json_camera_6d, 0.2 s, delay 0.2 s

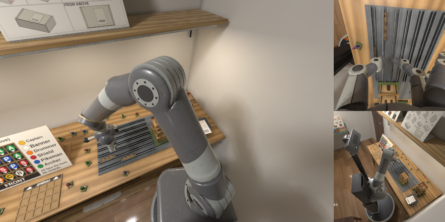R -319 200 722, 0 63 78, -40 -71 58, 15, tips 0 -20 176, 30 124 157, 0 18 178, -30 120 161. Base. Camera 1646, 0 -64 -77
{"arm": {"position": [-0.319, 0.200, 0.722], "rotation": [-0.917, 0.310, -0.251, -0.399, -0.714, 0.575], "gripper": 0.015, "thumb": [0.000, -0.020, 0.176], "index": [0.030, 0.124, 0.157], "middle": [0.000, 0.018, 0.178], "ring": [-0.030, 0.120, 0.161]}, "base": [0.000, 0.000, 0.000]}

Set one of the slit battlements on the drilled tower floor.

{"arm": {"position": [-0.384, 0.265, 0.736], "rotation": [-0.918, 0.304, -0.256, -0.397, -0.706, 0.586], "gripper": 0.015, "thumb": [0.000, -0.020, 0.175], "index": [0.030, 0.124, 0.157], "middle": [0.000, 0.018, 0.178], "ring": [-0.030, 0.123, 0.158]}, "base": [0.000, 0.000, 0.000]}
